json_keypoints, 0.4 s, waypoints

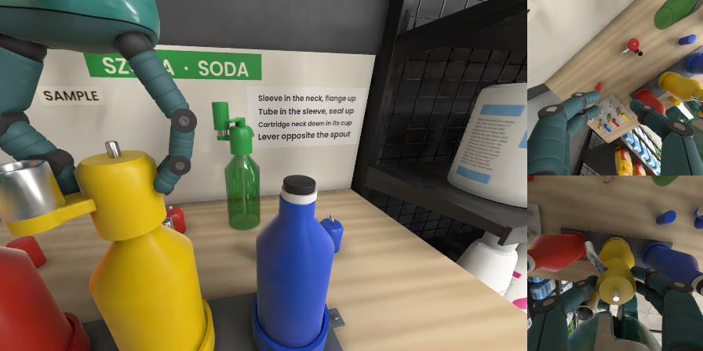R 341 112 245, -1 1 -100, 35 -94 -1, 43, tips 0 -31 145, 12 29 146, -12 31 146. L 517 335 361, -1 0 -100, -50 -87 0, 40, tips 0 29 145, 12 -28 146, -12 -28 146. Base. Camera 201 -1 301, 93 -1 -37, -1 -100 0
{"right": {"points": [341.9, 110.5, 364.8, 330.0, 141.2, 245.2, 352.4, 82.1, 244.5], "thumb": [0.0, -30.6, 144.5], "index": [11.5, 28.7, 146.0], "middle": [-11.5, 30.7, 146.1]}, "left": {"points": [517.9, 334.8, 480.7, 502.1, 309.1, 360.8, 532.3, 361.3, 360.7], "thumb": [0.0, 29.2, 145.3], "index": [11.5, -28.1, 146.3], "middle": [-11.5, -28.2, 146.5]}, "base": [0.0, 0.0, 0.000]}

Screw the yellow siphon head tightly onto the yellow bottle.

{"right": {"points": [341.1, 110.7, 400.0, 322.9, 145.8, 280.4, 357.5, 77.2, 279.7], "thumb": [0.0, -38.7, 144.7], "index": [11.5, 39.2, 146.1], "middle": [-11.5, 40.0, 146.1]}, "left": {"points": [517.8, 334.8, 480.7, 502.0, 308.9, 360.7, 532.2, 361.3, 360.7], "thumb": [0.0, 29.0, 145.3], "index": [11.5, -27.5, 146.2], "middle": [-11.5, -27.6, 146.4]}, "base": [0.1, -0.1, 0.000]}
